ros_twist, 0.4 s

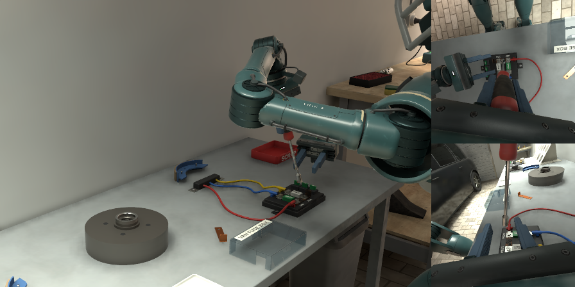R 384 -18 114, -14 94 -30, 99 14 0, 42. L 417 49 237, -23 -17 -96, 33 91 -24, 29. Base. Camera -286 1294 652, 57 -76 -31, -80 -60 2

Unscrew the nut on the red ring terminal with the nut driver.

right_twist: {linear: {x: 0.000, y: 0.002, z: 0.001}, angular: {x: 0.00, y: 0.00, z: 0.00}}
right_gripper: {position: 0.042}
left_twist: {linear: {x: 0.003, y: 0.004, z: -0.057}, angular: {x: 0.01, y: -0.03, z: -0.33}}
left_gripper: {position: 0.000}
cmd_vel: {linear: {x: 0.000, y: 0.000}, angular: {z: 0.000}}
